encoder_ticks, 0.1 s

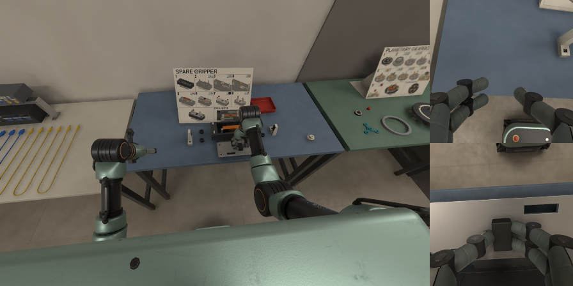R joints 22 -8 79 -7 -101 -88, 536 -183 845, 0 0 -100, 0 100 0, 18, tips 0 -16 145, 12 18 146, -12 18 146. L joints -3 8 125 6 -93 94, 482 260 947, 48 0 -88, 0 -100 0, 31, tips 0 24 145, 12 -24 146, -12 -24 146. Torso joints 781. Base. Camera 124 -7 1530, 54 -5 -84, -10 -100 0
2302,1961,2945,1967,898,1041,18,0,-16,145,12,18,146,-12,18,146,2018,2135,3470,2122,985,3122,31,0,24,145,12,-24,146,-12,-24,146,781,0,0,2048

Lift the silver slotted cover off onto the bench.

2299,1969,2930,1982,916,1043,3,0,12,129,12,-5,136,-12,-7,135,2018,2135,3470,2122,985,3121,31,0,24,145,12,-24,146,-12,-24,146,782,0,0,2048
